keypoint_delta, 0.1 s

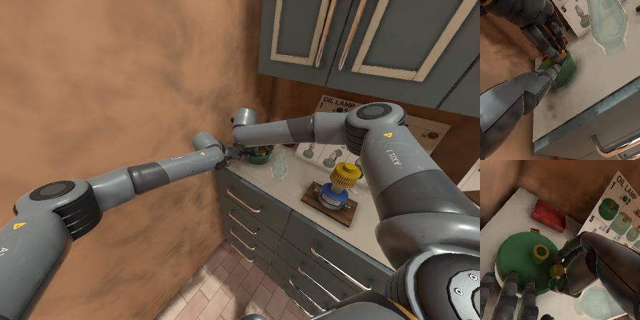R 102 461 593, 3 100 3, 85 -4 52, 32, tips 17 22 124, 26 71 125, 6 71 125, -13 40 63. L -26 506 537, 7 99 9, -62 11 -78, 29, tips 58 -103 74, 34 -144 95, 6 -153 101, -22 -144 97. Base. Head -16 41. Camera 532, 0 66 75, 100 0 0

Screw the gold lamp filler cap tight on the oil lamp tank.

R501502500508500482485500520t500500500i500500500m500501500r500500504 L501512504501497499482505476t500500500i500500501m499520518r500500499 B500500500
